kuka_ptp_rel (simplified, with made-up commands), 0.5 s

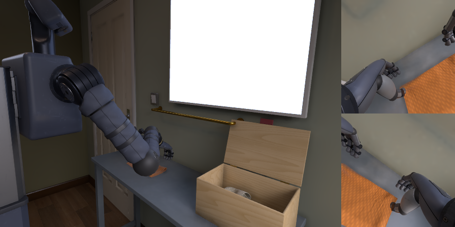R joints 27 23 -45 94 9 -65 51, 575 -101 71, 7 12 -99, 100 -3 7, 47, tips 15 16 124, 21 78 125, 4 78 126, -13 78 121, -28 80 109. L joints 62 32 -94 85 28 -43 75, 606 93 65, 5 -14 -99, -99 14 -7, 42, tips 14 -18 124, 21 -76 126, 4 -75 126, -13 -76 121, -27 -78 109. Torso joints 799. Camera -224 -815 506, 77 62 -15, 63 -77 1

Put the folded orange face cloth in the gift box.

R: PTP_REL {A1 2.59, A2 2.67, A3 -1.91, A4 1.78, A5 8.30, A6 2.02, A7 -9.50}
R: GRIP(53.6)
R: SET_thumb({thumb_x -0.2, thumb_y -3.5, thumb_z 0.0})
R: SET_index({index_x 0.1, index_y 3.9, index_z 0.0})
R: SET_middle({middle_x 0.0, middle_y 3.2, middle_z 0.0})
R: SET_ring({ring_x -0.1, ring_y 3.9, ring_z -0.1})
R: SET_little({little_x -0.2, little_y 4.0, little_z 0.1})
L: PTP_REL {A1 1.83, A2 2.59, A3 0.36, A4 3.46, A5 1.95, A6 -1.39, A7 -1.79}
L: GRIP(43.3)
L: SET_middle({middle_x 0.0, middle_y -0.9, middle_z 0.0})
